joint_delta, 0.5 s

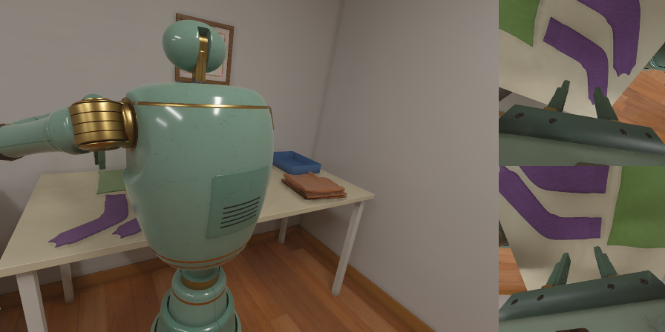R joints 75 17 -64 88 121 -138 25, 497 -70 210, -1 0 -100, 100 1 -1, 45. L joints 74 34 -65 105 124 -134 24, 464 158 214, 1 0 -100, -100 0 -1, 45. Torso joints 360. Base. Camera -556 389 564, 67 -67 -31, -68 -73 11

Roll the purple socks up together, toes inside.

R499503501504500500500500 L502499498501501500503500 B518573518
